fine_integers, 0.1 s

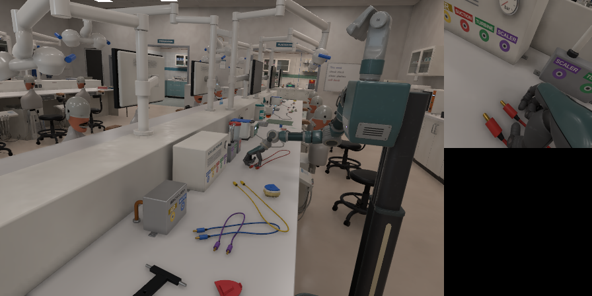R 509 -369 858, -3 30 -95, 100 9 0, 13, tips 17 27 107, 17 67 108, 6 43 74, -10 40 67, -21 39 59. Base. Camera 284 1121 1385, 26 -93 -27, -96 -28 6
50877,-36870,85805,-19529,-21392,-2970,1336,1686,2674,10681,1740,6682,10776,601,4337,7445,-982,3998,6656,-2131,3878,5913,0,0,0

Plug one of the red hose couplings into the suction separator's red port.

50834,-36828,85301,-19553,-21439,-2896,1324,1683,2670,10681,1665,6659,10788,597,4340,7458,-986,4005,6674,-2109,3877,5901,-5,7,1
